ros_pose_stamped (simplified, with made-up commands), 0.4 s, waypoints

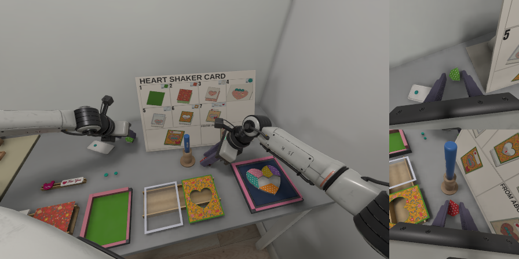R 526 136 17, -1 53 -85, 100 2 0, 32. L 499 482 41, 54 20 -82, 35 -94 0, 50. Base. Head 22 44. Camera 146 30 553, 67 27 -69, 37 -93 0
right_pose: {position: {x: 0.5262, y: 0.1357, z: 0.0165}, orientation: {x: -0.673, y: -0.686, z: -0.193, w: 0.197}}
right_gripper: {position: 0.0324}
left_pose: {position: {x: 0.4990, y: 0.4824, z: 0.0414}, orientation: {x: -0.939, y: -0.170, z: -0.296, w: 0.053}}
left_gripper: {position: 0.0503}
base: {forward: 0.0000, left: 0.0000, turn_left: 0.000}
head: {pan: 0.382, tilt: 0.767}

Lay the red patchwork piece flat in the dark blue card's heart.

right_pose: {position: {x: 0.5239, y: 0.1155, z: 0.0690}, orientation: {x: -0.631, y: -0.725, z: -0.182, w: 0.207}}
right_gripper: {position: 0.0314}
left_pose: {position: {x: 0.4992, y: 0.4824, z: 0.0412}, orientation: {x: -0.939, y: -0.170, z: -0.295, w: 0.053}}
